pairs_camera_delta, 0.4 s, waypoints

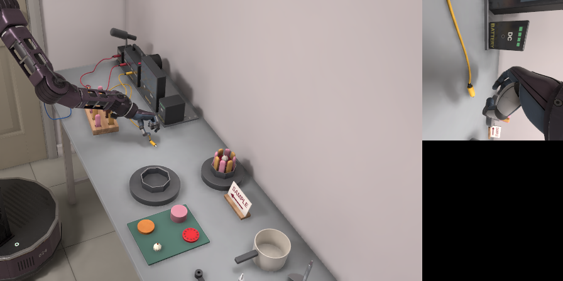R -224 -24 1918, 42 91 7, 73 -38 57, 11, tips 14 22 90, 14 56 91, 5 36 62, -9 34 55, -18 33 49. Base. Camera 1295, 11 -76 -64

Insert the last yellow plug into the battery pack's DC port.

position x=-5 y=+35 z=+29 rotation rx=+0.8 ry=-0.2 rz=+0.7 grip=-1 thumb thumb_x=+0 thumb_y=+0 thumb_z=+1 index index_x=+0 index_y=+0 index_z=+1 middle middle_x=+0 middle_y=+0 middle_z=+1 ring ring_x=+0 ring_y=+0 ring_z=+1 little little_x=+0 little_y=+0 little_z=+1 | base forward=+0 left=+0 turn_left=+0.0
